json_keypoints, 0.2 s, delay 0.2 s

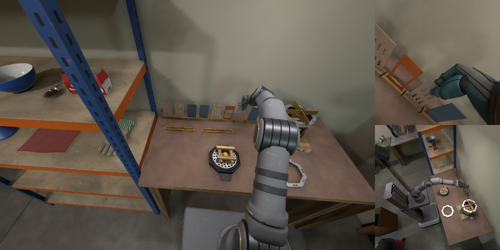R 686 -89 110, 10 0 -100, 100 2 10, 0, tips 12 36 105, 17 45 106, 3 46 106. Base. Camera 19 165 668, 68 6 -73, 9 -100 0
{"arm": {"points": [674.6, -88.5, 229.4, 676.3, -89.2, 109.0, 696.2, -88.8, 111.0], "thumb": [12.5, 35.7, 104.6], "index": [17.3, 45.5, 105.8], "middle": [2.9, 45.7, 105.7]}, "base": [0.0, 0.0, 0.000]}

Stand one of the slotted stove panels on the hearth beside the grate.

{"arm": {"points": [662.0, -88.6, 262.8, 663.7, -89.4, 142.4, 683.6, -90.1, 144.3], "thumb": [13.5, 46.2, 101.6], "index": [17.3, 38.5, 102.8], "middle": [3.3, 41.0, 103.6]}, "base": [0.2, -0.1, 0.000]}
